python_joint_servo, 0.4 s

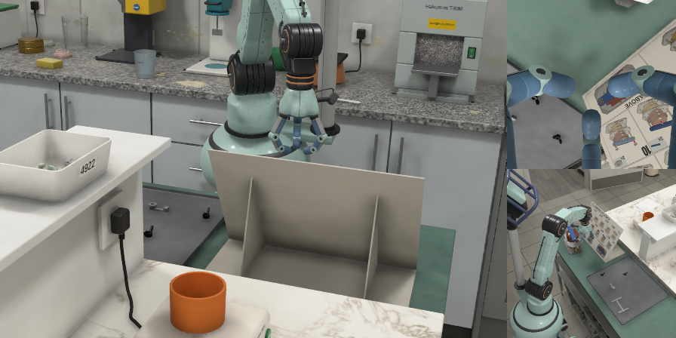R joints -31 19 91 -4 62 17, 431 255 198, 0 1 -100, 96 27 0, 32, tips 0 -24 132, 21 12 132, -21 12 133. Torso joints 271. Base. Camera 1974 621 741, -90 -27 -35, -30 95 3
arm.servo_j([-0.534, 0.332, 1.595, -0.069, 1.088, 0.289])
arm.gripper.move(0.032)
arm.move_thumb(0.000, -0.024, 0.132)
arm.move_index(0.021, 0.012, 0.132)
arm.move_middle(-0.021, 0.012, 0.133)
torso.move(0.271)
base.move(0.000, 0.000, 0.000)

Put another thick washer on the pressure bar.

arm.servo_j([-0.342, 0.250, 1.762, -0.046, 0.996, 0.165])
arm.gripper.move(0.033)
